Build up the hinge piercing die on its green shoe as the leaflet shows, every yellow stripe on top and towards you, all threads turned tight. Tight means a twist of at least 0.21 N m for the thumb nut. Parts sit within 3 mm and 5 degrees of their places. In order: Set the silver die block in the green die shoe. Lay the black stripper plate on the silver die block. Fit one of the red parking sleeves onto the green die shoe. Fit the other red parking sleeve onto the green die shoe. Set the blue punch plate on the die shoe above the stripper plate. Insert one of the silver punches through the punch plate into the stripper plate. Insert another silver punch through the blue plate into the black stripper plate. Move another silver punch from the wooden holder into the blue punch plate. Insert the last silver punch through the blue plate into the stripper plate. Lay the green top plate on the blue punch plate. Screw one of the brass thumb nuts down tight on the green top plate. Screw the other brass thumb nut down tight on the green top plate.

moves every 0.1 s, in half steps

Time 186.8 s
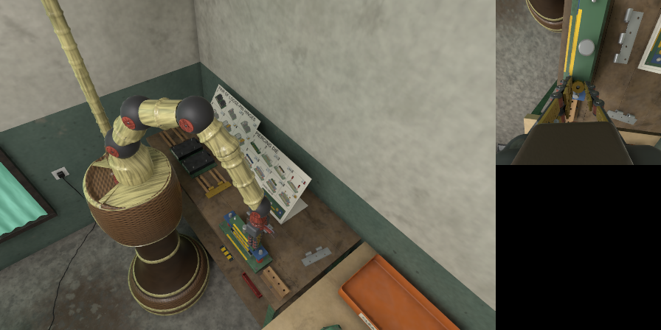C549 R517794403499600500564500577026e465636424

R496496500500522500500
R496496500500548500500
R496496500500578500500
R496496500500602500500
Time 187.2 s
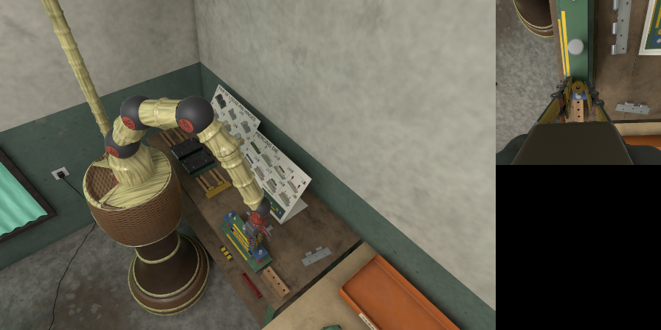C549 R517794403499600501584501554026e465636424

R496496500498614500500
R496496502498618500500
R496496502500618500500
R496496502500618500500
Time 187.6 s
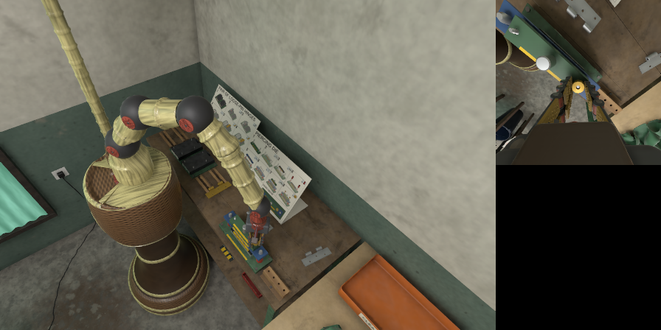C549 R517795403499600500597501478026e465636424

R496496502500616500500
R496496502500616500500
R496496502500618500500
R496496502500618498500
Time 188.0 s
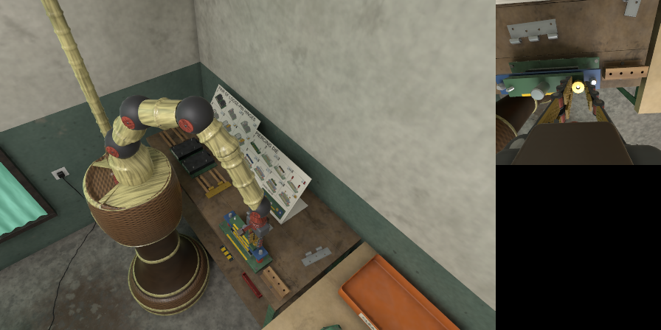C549 R517795403499600500551501414026e464637424

R496496502500618498500
R496496502500618500500
R496496502500618500500
R496496502500618500500
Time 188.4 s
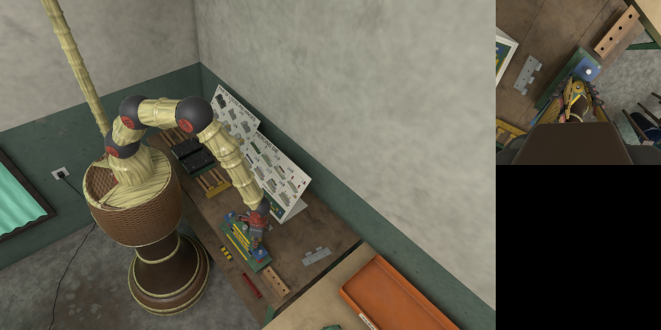C549 R517795403499600500473500404025e464637424

R498496502500618500500
R498496502500616500500
R498496502500616500500
R498496502500618498500
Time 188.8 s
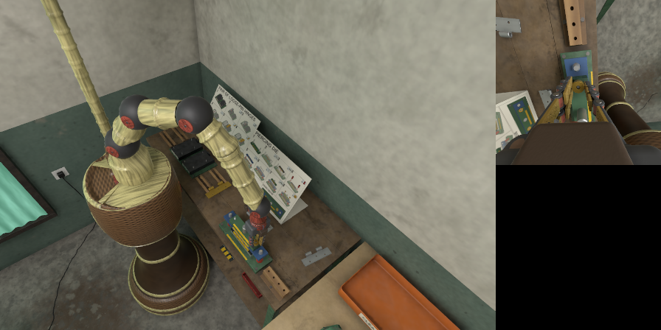C549 R517795403499600500417499445025e464637424

R498496502500618498500
R498496502500618498500
R498496500500618500500
R498496500500618500500
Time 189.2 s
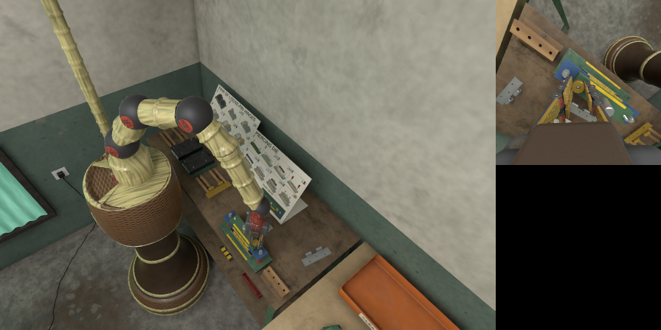C549 R517795403499600500405499532025e464637424

R498496500500616498500
R498496500500616498500
R498496500500618500500
R498496500500614500500
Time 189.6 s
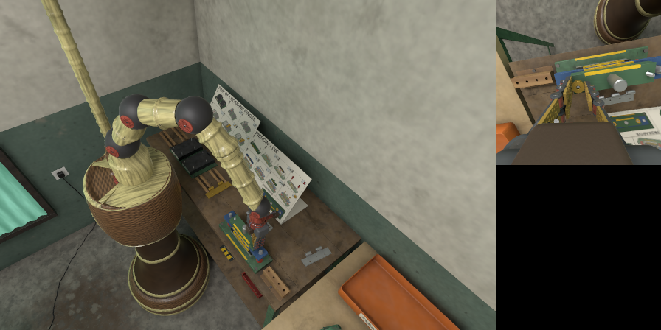C549 R517795403499600500458499591025e464637424

R496496500500596500500
R496496500500570500510
R496496500500538500509
hold
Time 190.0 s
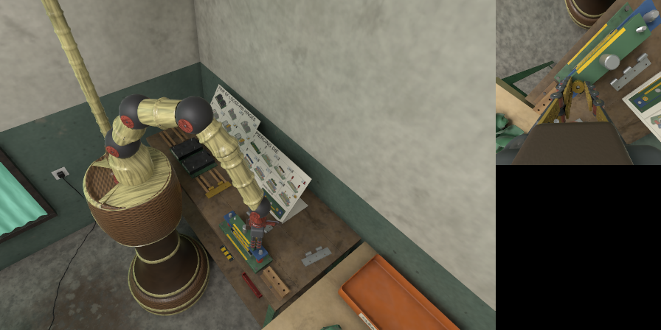C549 R517795403499600501507500600025e464637424

R496496500500502500500
hold
hold
hold
hold
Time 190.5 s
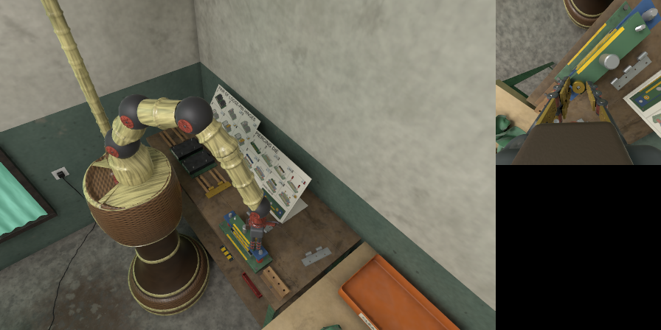C549 R517795403499600501509500600035e464637424

R498496502498478500500
R498496502500452500500
R498496502500420500500
R498496500500398500500
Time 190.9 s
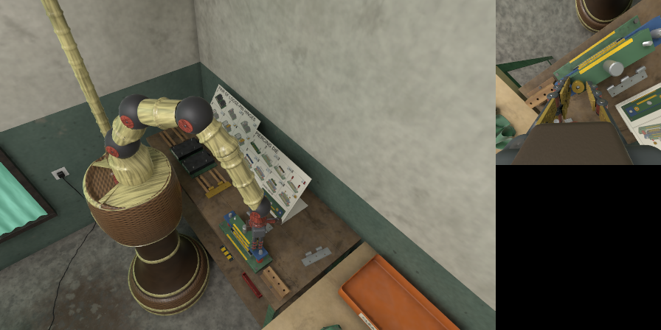C549 R517795403499600500480499598035e464637424

R496496500500386498500
R496496500500382500500
R496496500500382500500
R498496502500382500500
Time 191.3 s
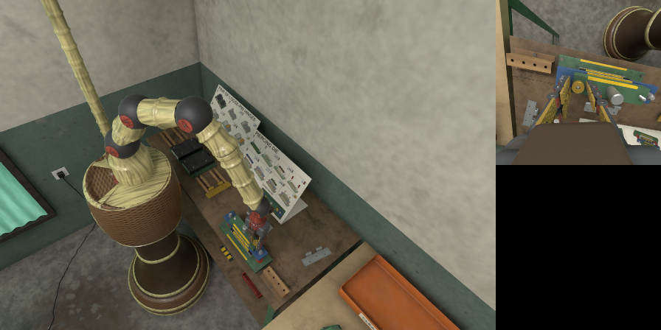C549 R517795403499600500421499562035e464637425

R498496502500384500500
R498496500500384500500
R498496500500382500500
R496498500500382500500
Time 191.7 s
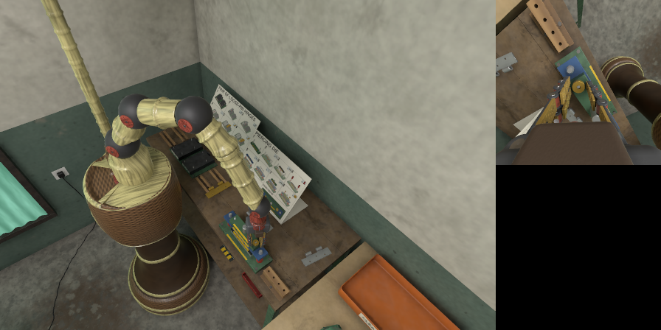C549 R517795403499600500403499476035e464637424

R496498502500382500500
R496496500500382500500
R498496500500382500500
R498496500500388500500
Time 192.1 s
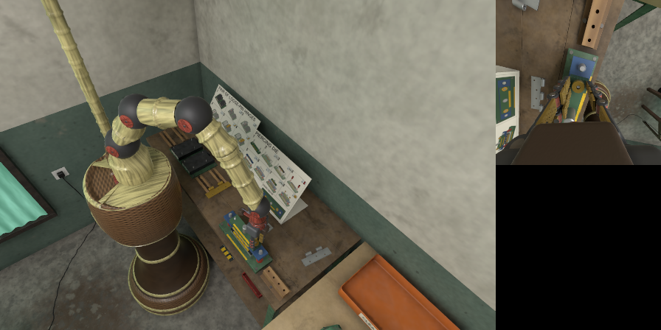C549 R517795403499600500451500413035e464637424

R496496502500406500500
R496496502500430500500
R496496502500460500500
hold
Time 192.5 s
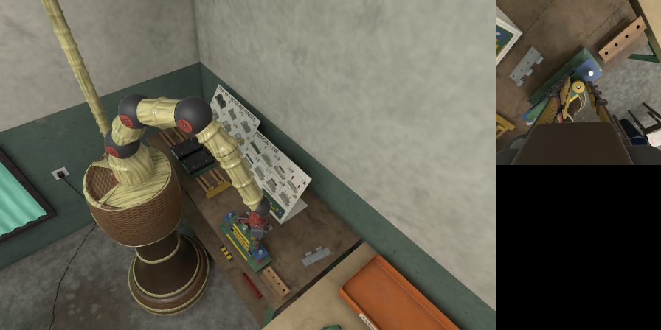C549 R517795403499600500501500400035e464637424

R498496500
R498496500500502500465
hold
hold
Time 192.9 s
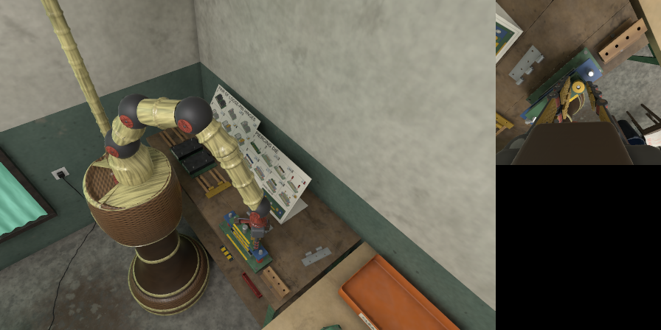C549 R517795403499600501501501400035e464637424

hold
hold
hold
hold
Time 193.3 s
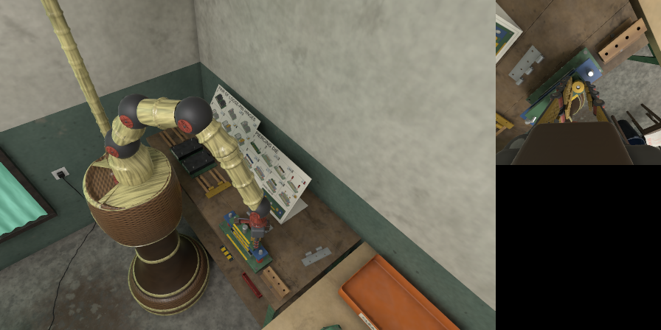C549 R517795403499600500501500400026e464637424

hold
R496496502500504500500
R496496502500522500500
R496496502500548500500
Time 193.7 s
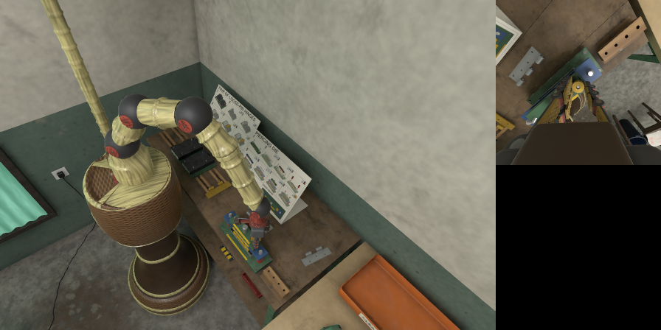C549 R517795403499600500496500400026e464637424

R496496502500580500500
R498496502500604500500
R498496502500616500500
R498498502500620500500
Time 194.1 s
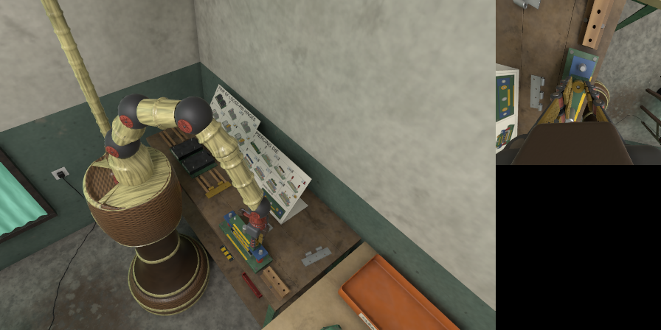C549 R517795403499600501436500423026e464637424

R498498502500620500500
R498498502500620500500
R498498500500620500500
R498498500500620500500
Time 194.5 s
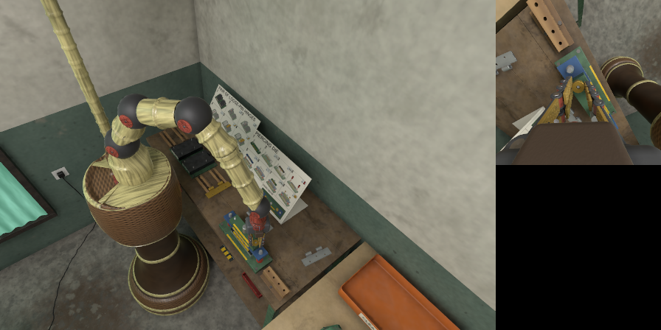C549 R517795403499600501400499495026e464637424

R498498500500620500500
R498498500500616500500
R498498500500596500500
R498496500500576500500
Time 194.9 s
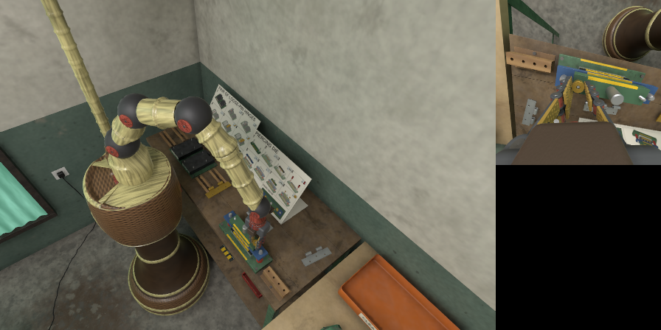C549 R517795403499600500425499566026e464637424

R498496500500568500500
R498496500500568500500
R496496500500564500500
R496496500500558500500
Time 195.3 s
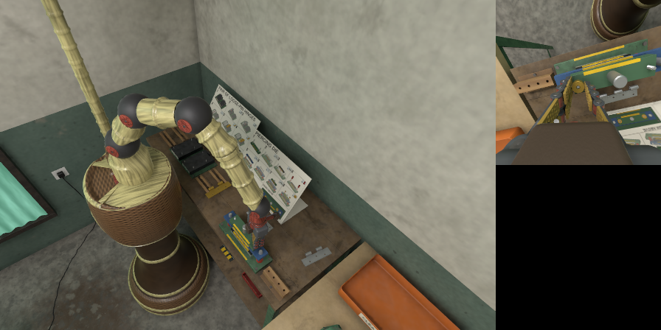C549 R517795403500600500462499593026e463637424

R496496500500548500500
R496496500500536500500
R498496500498520500500
hold
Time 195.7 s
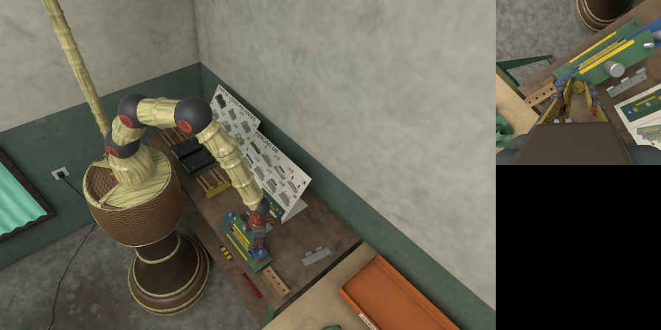C549 R517795403500600501486499599026e463637424

R498496500500502500500
R496496500500502500500
hold
hold
hold
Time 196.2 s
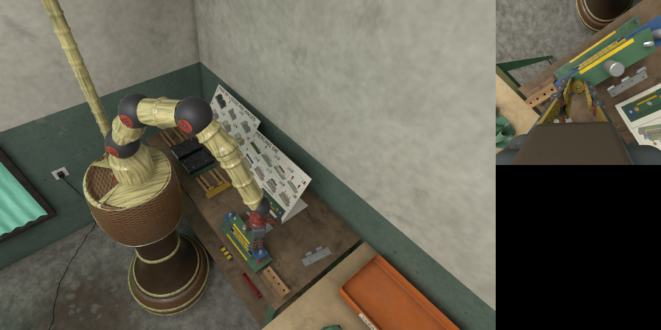C549 R517795403499600500487500599025e464638425

R496496500500508500500
R496496500500516500500
hold
hold
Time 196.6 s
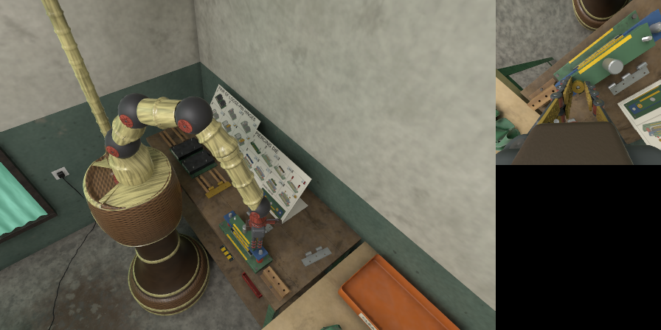C549 R517795403499600500494500600025e464638424

hold
R496494500500510500500
R496494500500516500500
R496494500500514500500
hold
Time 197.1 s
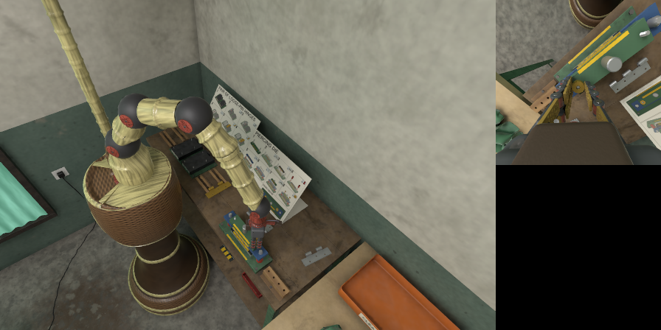C549 R517795403499600500500500600026e463637424

hold
R496494500500512500500
R496494500500522500500
R496494500500518500500
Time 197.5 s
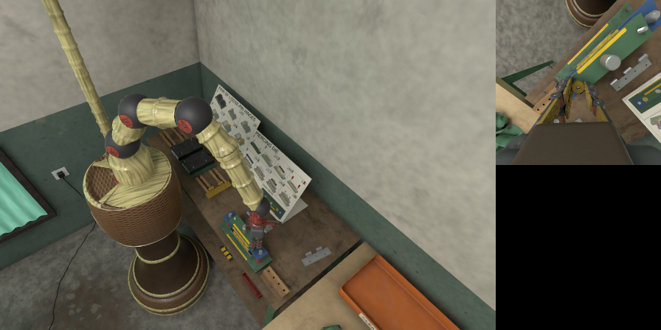C549 R517795403500600500508500600026e463637424

hold
hold
R496494500500502500510
R496494500500500500509
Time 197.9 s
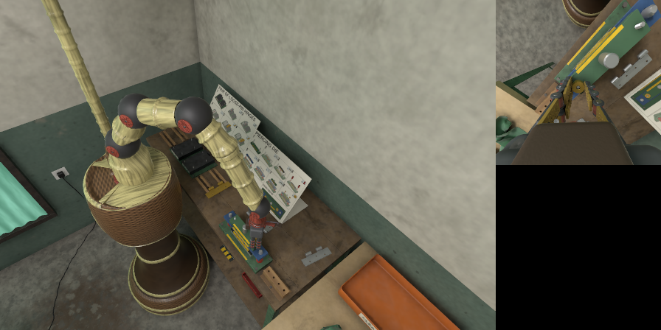C549 R517795403500600501512499599025e463637424

hold
hold
R496494500498500500500
hold
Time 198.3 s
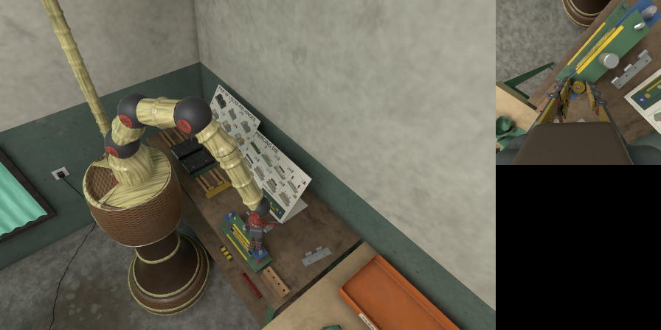C549 R517795402500600500512500599035e463637424

R498498502500496500500
R498498502500478500500
R498498502500454500500
R498496502500422500500
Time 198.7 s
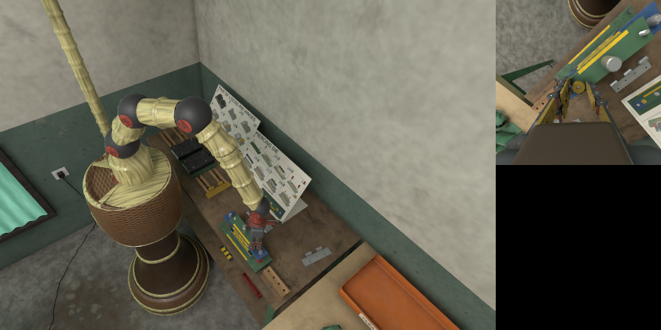C549 R517795403499600500497500600035e463637425

R498496502500398500500
R498496500500386500500
R496496500500388500500
R496496500500406500500
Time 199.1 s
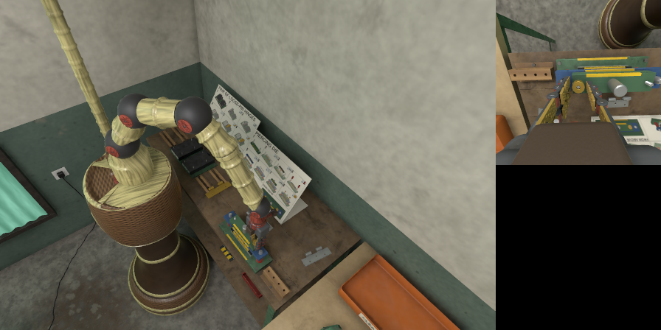C549 R517795403499600500431499572035e463638425

R498496502500430500500
R498496502500462500500
R498496500500486500500
hold
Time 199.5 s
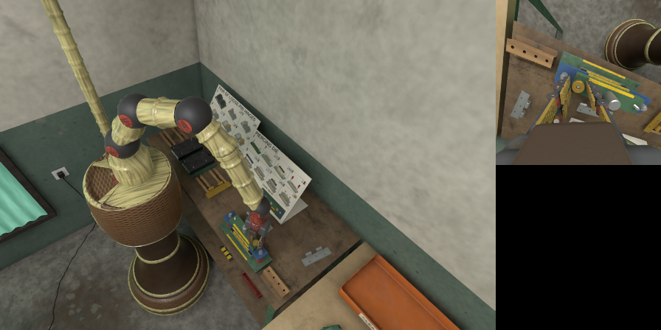C549 R517795403499600500411499546035e463638425

R496496500500500500465
hold
hold
hold
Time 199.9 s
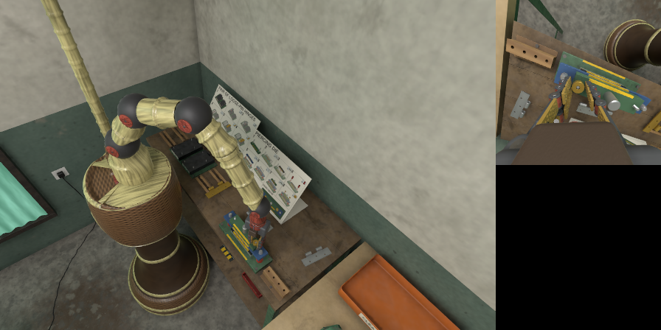C549 R517795403499600500411499546027e463638425

hold
hold
hold
hold
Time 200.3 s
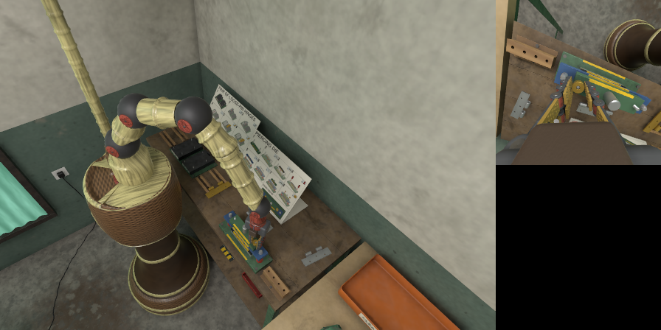C549 R517795403499600500411499546026e463638425

hold
hold
R498496502500512500500
R498496502500520500500
R498496500500518500500
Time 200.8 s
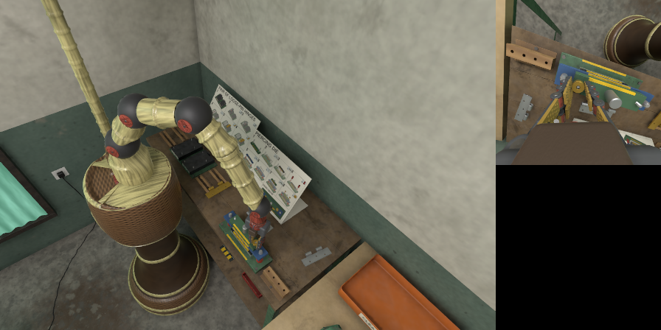C549 R517795403499600500415499553026e463638425

hold
R496496500
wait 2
R496496500500512500500
R496496500500522500500
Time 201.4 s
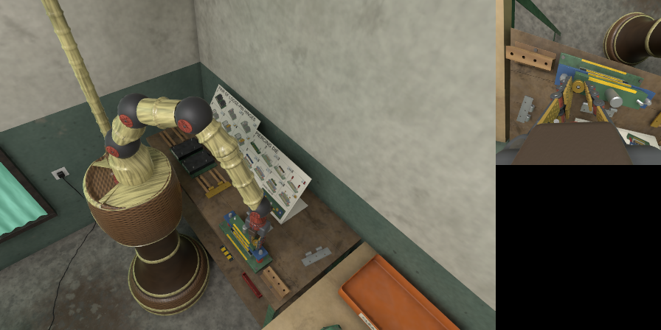C549 R517795403499600500417499556026e463638425

R496496500500520500500
hold
hold
R496496500500502500510
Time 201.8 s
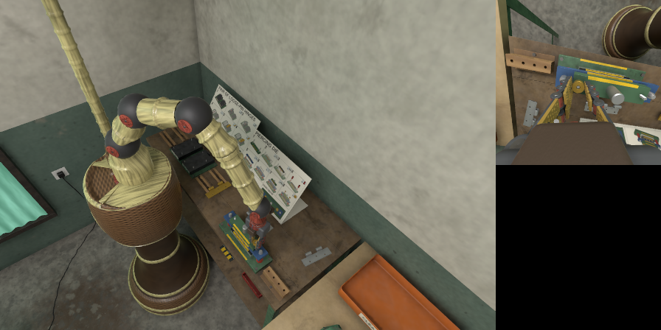C549 R517795403499600501422499563025e463638424

hold
hold
hold
hold
hold
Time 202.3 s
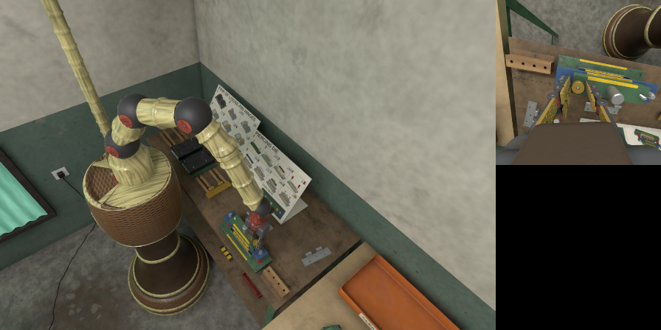C549 R517795403499600501422499563036e463638424

hold
hold
R498482502
R496468504500498498504
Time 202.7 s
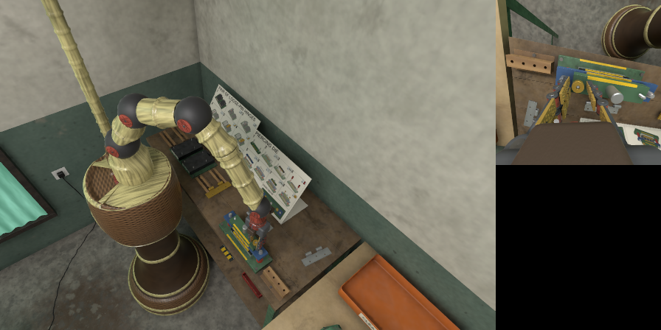C549 R517793403499600500422499563036e463637425

R491450518498496498500
R477446541500492500500
R464450577500484500500
R449464605500476502500
